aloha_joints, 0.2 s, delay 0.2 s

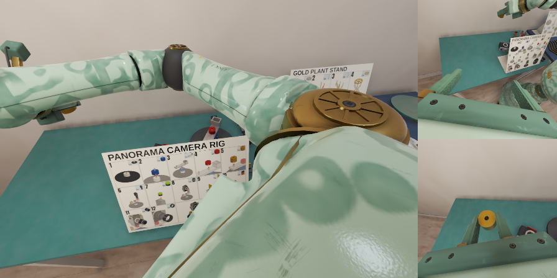R joints 88 18 -79 96 84 -137 -37, 587 -119 370, 70 -36 -62, -46 -89 1, 33. L joints 69 67 -41 92 -92 99 -79, 490 308 425, 23 -72 -65, -96 -29 -2, 110. Torso joints 402. Base. Head -54 50. Camera 90 -65 634, 37 -52 -77, -81 -58 0
[1.197, 1.162, -0.714, 1.611, -1.610, 1.724, -1.377, 1.00, 1.531, 0.318, -1.379, 1.684, 1.464, -2.397, -0.647, 0.30, 0.402, 0.000, 0.000, 0.000, -0.948, 0.881]

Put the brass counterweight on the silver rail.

[1.195, 1.164, -0.713, 1.609, -1.608, 1.725, -1.381, 1.00, 1.533, 0.314, -1.380, 1.682, 1.466, -2.402, -0.643, 0.21, 0.402, -0.002, -0.022, -0.011, -0.948, 0.881]
